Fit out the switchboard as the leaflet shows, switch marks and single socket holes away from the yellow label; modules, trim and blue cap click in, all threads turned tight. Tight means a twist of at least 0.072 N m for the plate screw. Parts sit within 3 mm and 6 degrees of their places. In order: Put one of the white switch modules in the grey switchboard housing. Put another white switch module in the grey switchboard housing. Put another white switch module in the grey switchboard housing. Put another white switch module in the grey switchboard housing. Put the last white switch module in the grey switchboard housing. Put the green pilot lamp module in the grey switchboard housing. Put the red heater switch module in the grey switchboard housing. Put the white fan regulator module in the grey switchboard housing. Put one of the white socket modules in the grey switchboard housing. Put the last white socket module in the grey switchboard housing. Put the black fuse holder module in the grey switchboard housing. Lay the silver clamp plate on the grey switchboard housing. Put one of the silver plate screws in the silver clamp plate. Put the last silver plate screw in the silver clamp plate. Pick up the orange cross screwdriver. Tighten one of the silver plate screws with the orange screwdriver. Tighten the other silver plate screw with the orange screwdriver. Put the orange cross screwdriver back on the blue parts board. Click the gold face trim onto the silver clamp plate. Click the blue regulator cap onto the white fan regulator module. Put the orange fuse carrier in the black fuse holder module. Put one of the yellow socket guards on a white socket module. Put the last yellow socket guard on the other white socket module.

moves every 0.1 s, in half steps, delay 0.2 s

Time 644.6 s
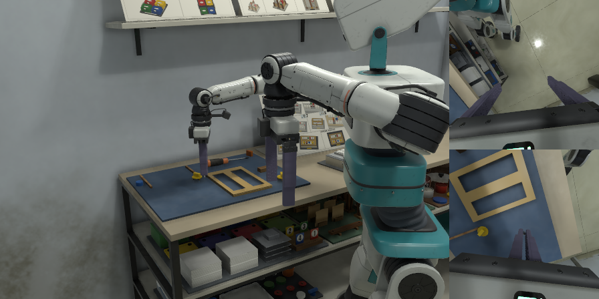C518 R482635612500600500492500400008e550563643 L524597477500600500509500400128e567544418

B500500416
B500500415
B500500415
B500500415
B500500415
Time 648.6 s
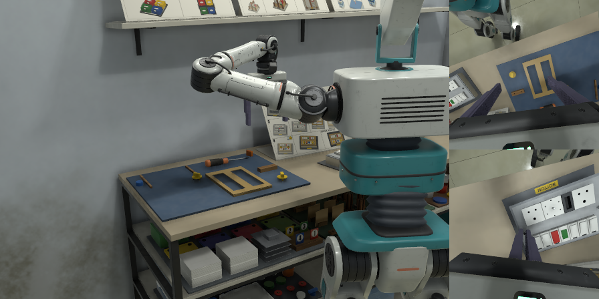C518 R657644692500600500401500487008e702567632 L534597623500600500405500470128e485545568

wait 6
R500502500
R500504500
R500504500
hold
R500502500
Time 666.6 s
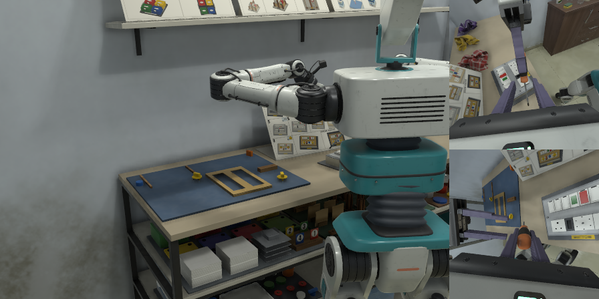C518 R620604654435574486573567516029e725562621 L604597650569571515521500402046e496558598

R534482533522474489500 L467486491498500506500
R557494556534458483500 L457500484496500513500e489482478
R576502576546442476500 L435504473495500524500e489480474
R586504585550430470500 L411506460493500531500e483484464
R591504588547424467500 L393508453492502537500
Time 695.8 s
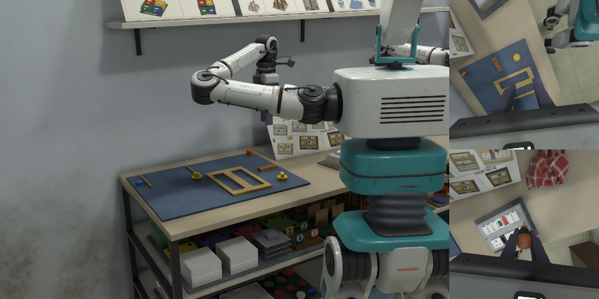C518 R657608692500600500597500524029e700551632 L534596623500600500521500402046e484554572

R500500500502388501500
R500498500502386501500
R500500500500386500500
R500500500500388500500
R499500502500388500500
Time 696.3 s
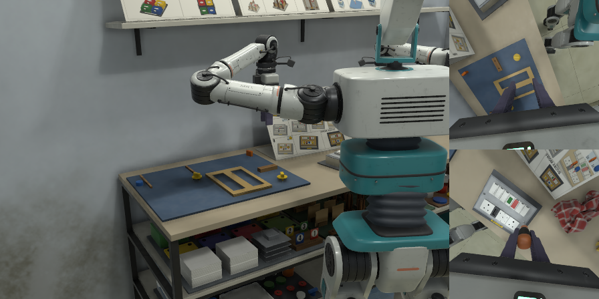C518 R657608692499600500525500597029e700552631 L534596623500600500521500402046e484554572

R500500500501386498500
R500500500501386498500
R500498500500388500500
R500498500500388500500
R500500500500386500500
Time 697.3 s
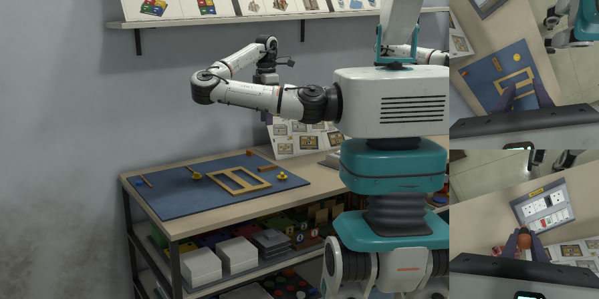C518 R657609692500600500401500487029e700554632 L534596623500600500521500402046e484554572

R502504501500590500500
R500504500500610500500
R500504500500616500500
R500502500500616500500
R502504501499614502500e502492499
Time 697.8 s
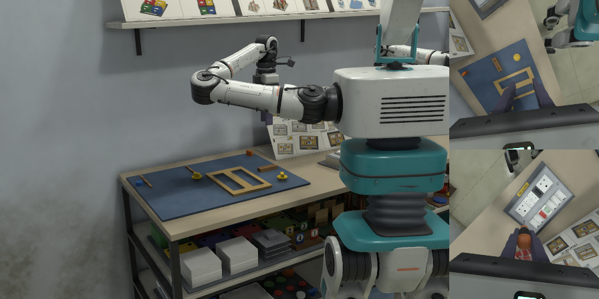C518 R657610692500600500417500556029e700554632 L534596623500600500521500402046e484554572

R502502501499612502500
R500502500500612500500
R498502499500614500500
R500502500500614500500
R500502500500612500500
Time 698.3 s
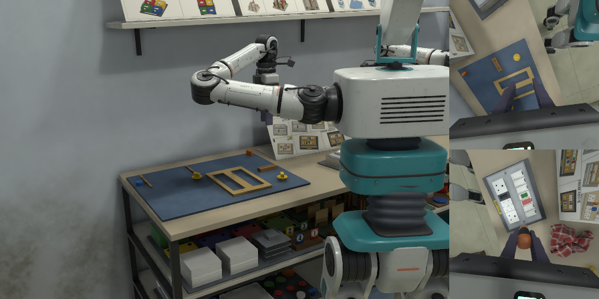C518 R657610692500600500510500599029e700553632 L534596623500600500521500402046e484554572

R500502500500612500500
R500502500500614500500
R500502500500614500500
R500502500500614500500
R500502500500612500500
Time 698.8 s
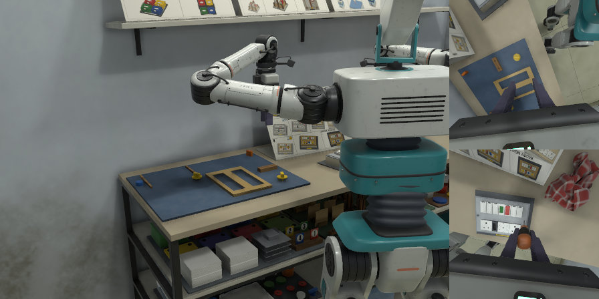C518 R657610692500600500592500539029e700552632 L534596623500600500521500402046e484554572

R500502500500612500500
R500502500500614500500
R500502500500614500500
R499502502500612500500
R499502502500612500500e499490498
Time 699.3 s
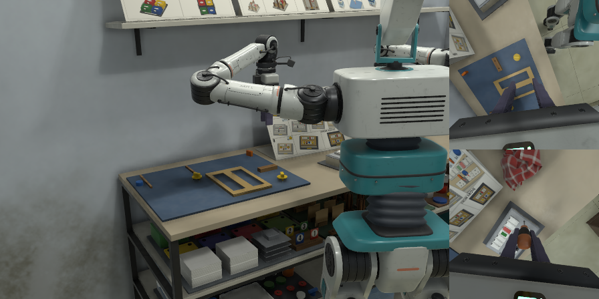C518 R657610692500600500585500447029e700552631 L534596623500600500521500402046e484554572

R499502502500614500500
R499502502500614500500
R499502502500606500500
R500502500500566500500
R500502500500524500500
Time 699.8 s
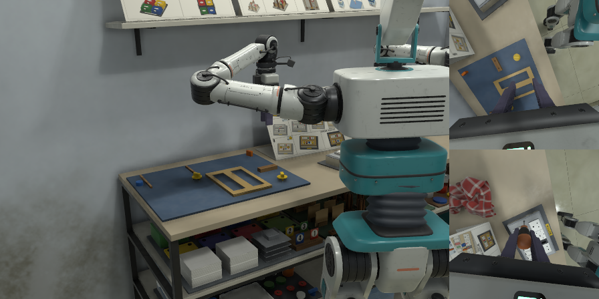C518 R657610692500600500486500401029e700549631 L534596622500600500521500402046e484554572

hold
hold
R500496500
R500490500500494500500
R500488500500456500500
R500488500500416500500
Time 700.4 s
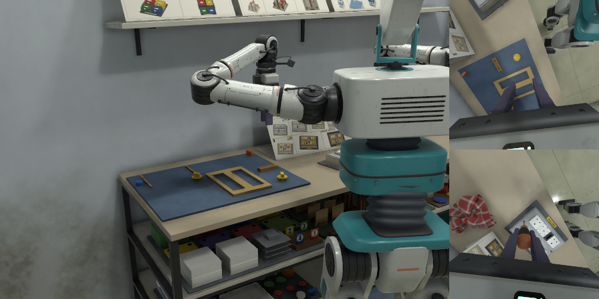C518 R657610692500600500476500403029e700549631 L534596623500600500521500402046e484554572

R500496500500398500500
R500500500500396500500
R500500500500396500500
R500500500502394501500
R500500500502394501500
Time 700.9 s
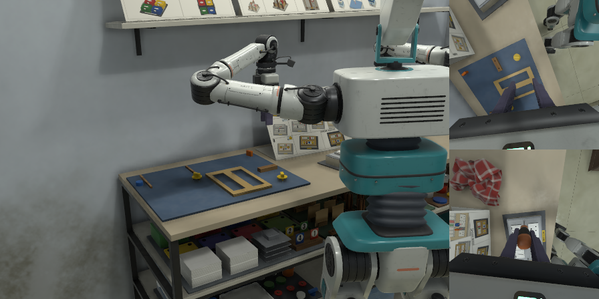C518 R657609692500600500554500416029e699550631 L534596623500600500521500402046e484554572

R501500498500396500500
R501500498500396500500
R500502500500402500500
R500508500500438500500
R500512500500484500500
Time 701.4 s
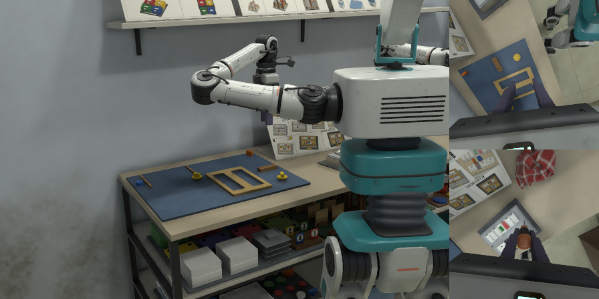C518 R657609692499600500600501499029e700552631 L534596623500600500521500402046e484554572

R500508500500534500500
R498504499500572500500
R498504499500588500500
R499502502500590500500
R499502502500590500500e499492498
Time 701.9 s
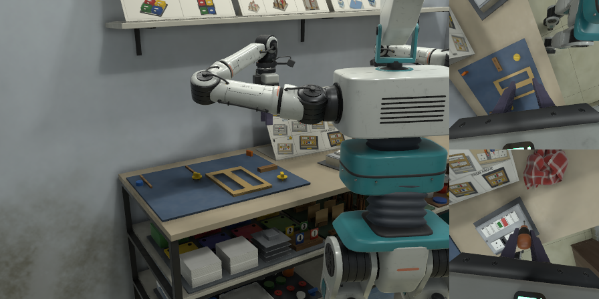C518 R657610692500600500598500481029e700552632 L534596623500600500521500402046e484554572

R499502502500590500500
R500502500500590500500
R500502500500586500500
R500502500500554500500
R500502500500522500500
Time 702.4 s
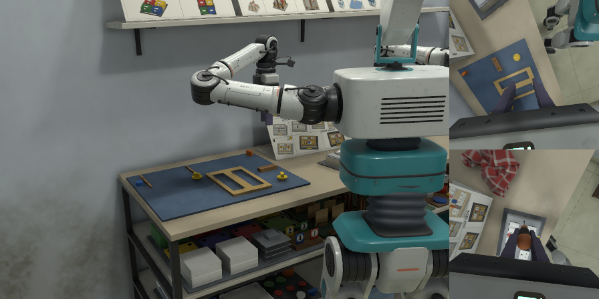C518 R656610692500600500553500415029e700550631 L534596623500600500521500402046e484554572

hold
hold
R502502501499480502500
R502498501499462502500
R500490500500470500500
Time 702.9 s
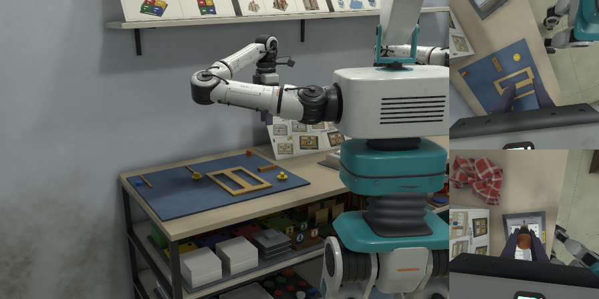C518 R656610692500600500541500409029e700550631 L534596623500600500521500402046e484554572

R498484499
R498486499
hold
hold
hold
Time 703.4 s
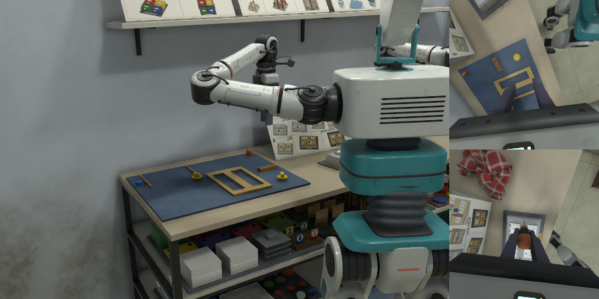C518 R657608692500600500556500417029e700550631 L534596623500600500521500402046e484554572

R500506500
R500512500
R500514500
R499510502500506500500
R499504502500538500500
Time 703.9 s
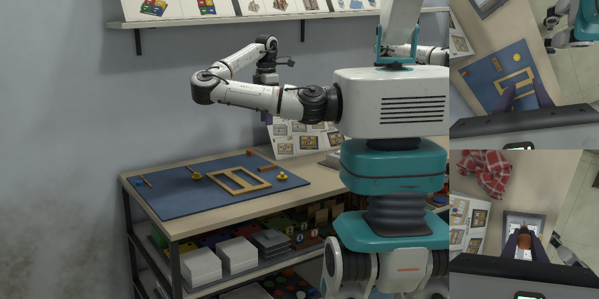C518 R657610692500600500556500417029e700551631 L534596623500600500521500402046e484554572

R500502500500574500500
R500502500500590500500
R502502501500588500500
R502502501499558502500
hold
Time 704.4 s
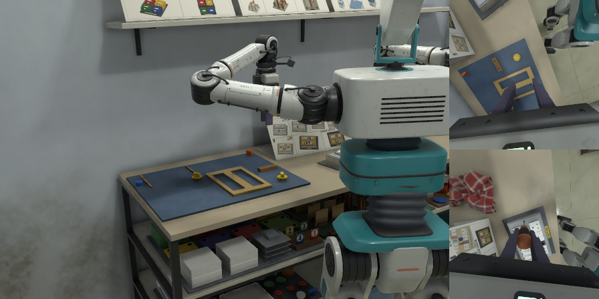C518 R656610692500600500500500400029e700550631 L534596623500600500521500402046e484554572

hold
hold
R499502502500482500500
R500498500500464500500
R498490499501470498500
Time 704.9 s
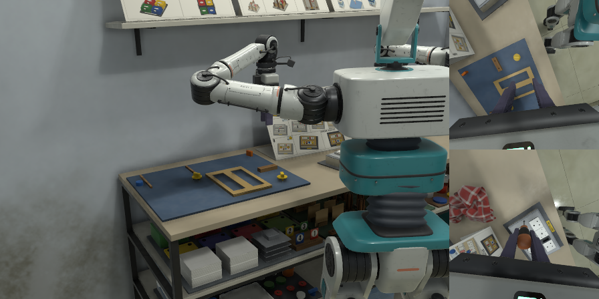C518 R657610692499600500493500400029e700550631 L534596623500600500521500402046e484554572

R498484499
R500486500
R500494500
hold
hold
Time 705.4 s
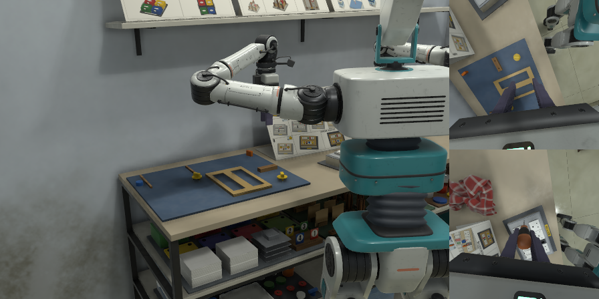C518 R657608692500600500509500400029e699549631 L534596623500600500521500402046e484554572

R500484500
R498468499500496500500
R495466496500482500500
R490474493500466500500
R483486487500444500500
R476494483500424500500
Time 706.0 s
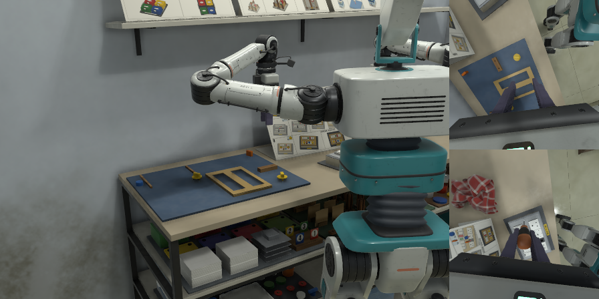C518 R656602692500600500519500402029e698547631 L534596623500600500521500402046e484554572

R474498480500412500500
R471500479500408500500
R471500479500406500500
R471500479500404500500
R471500479499404502500e496496501
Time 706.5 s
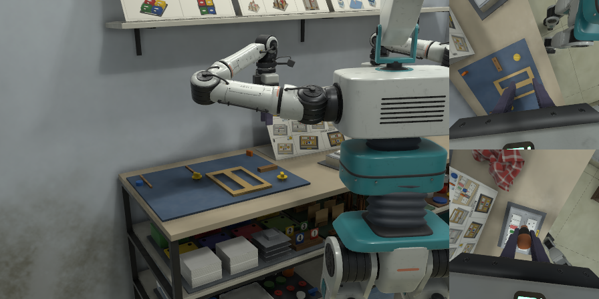C518 R649601687500600500581500442029e698547631 L534596623500600500521500402046e484554572

R472500480500404500500
R472500480500404500500
R471500479500404500500
R471500479500406500500
R471500479500406500500
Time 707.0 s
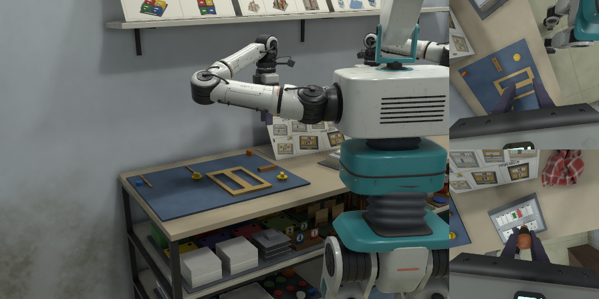C518 R641601681500600500596500529029e696547632 L534596623500600500521500402046e484554572

R472498480500404500500
R472498480500404500500
R472500480500404500500
R471500479498404499500
R471500479498404499500
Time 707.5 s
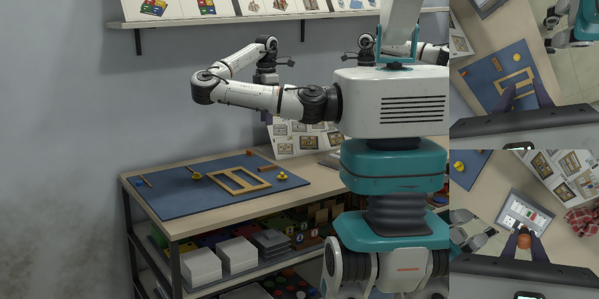C518 R633601676500600501536500593029e693548632 L534596623500600500521500402046e484554572

R471500479500404500500
R471500477500404500500
R471498477500406500500
R472498480500406500500
R472500480500404500500
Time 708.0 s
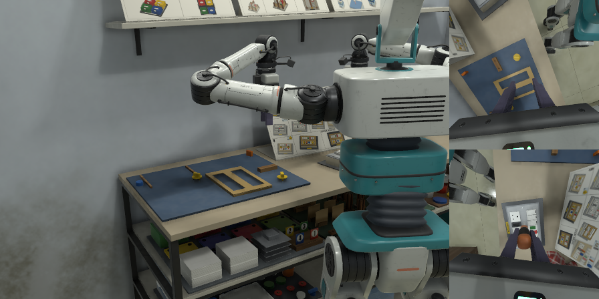C518 R625601670500600500449500586029e688550633 L534596623500600500521500402046e484554572

R471500479500404500500
R472500480500406500500
R474502482500414500500
R477504485500426500500
R484512489500448500500
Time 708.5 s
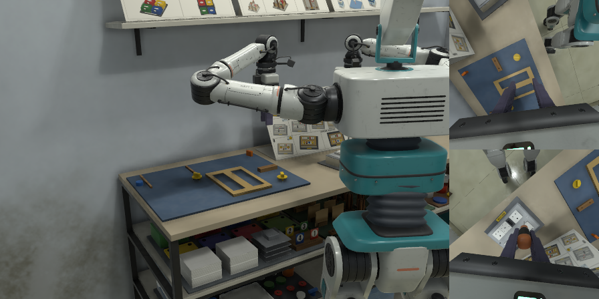C518 R618601664500600500401500514029e684551634 L534596623500600500521500402046e484554572

R491518493500468500500
R497512497500484500500
hold
hold
R500500500
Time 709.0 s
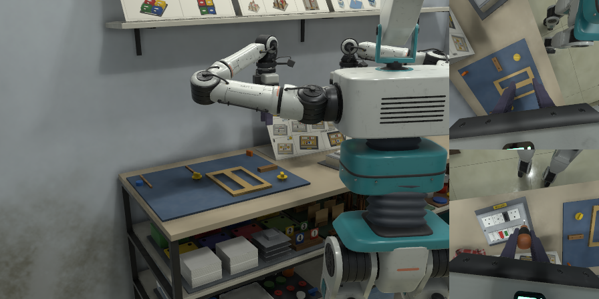C518 R614604662500600500402500478029e682553635 L534596623500600500521500402046e484554572

hold
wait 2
R501514498
R501526498
R502524501
R500514500
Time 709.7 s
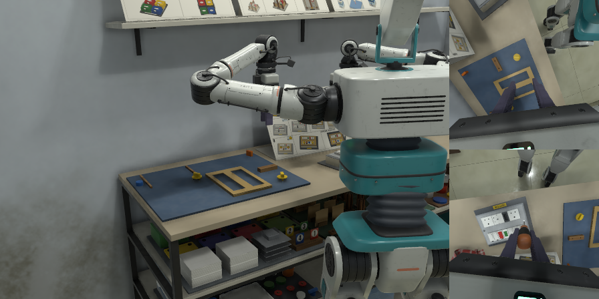C518 R614607662500600500402500478029e683554635 L534596623500600500521500402046e484554572

R500508500
R500506500
R500504500
hold
R500504500
hold
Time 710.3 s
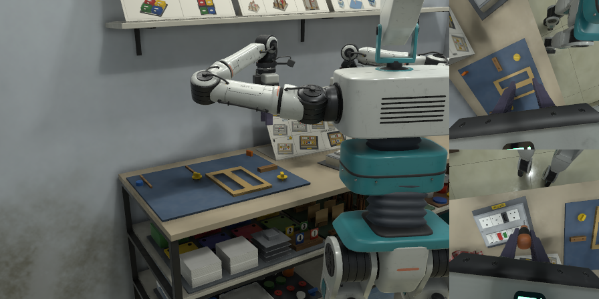C518 R615609662500600500402500478029e683555635 L534596623500600500521500402046e484554572

R500504500500506500500
R500504500500546500500
R500504500500588500500
R500504500500608500500
R500502500500610500500
R500502500500610500500e501486498
